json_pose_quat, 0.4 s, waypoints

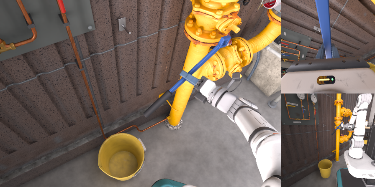R 248 -417 958, 84 -51 -17, -39 -36 -85, 22. Camera 284 79 1568, 13 -52 -84, -96 -28 2
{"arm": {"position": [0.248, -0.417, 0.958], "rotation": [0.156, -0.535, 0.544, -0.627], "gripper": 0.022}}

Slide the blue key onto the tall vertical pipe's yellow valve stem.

{"arm": {"position": [0.199, -0.453, 1.034], "rotation": [0.332, -0.403, 0.606, -0.600], "gripper": 0.000}}
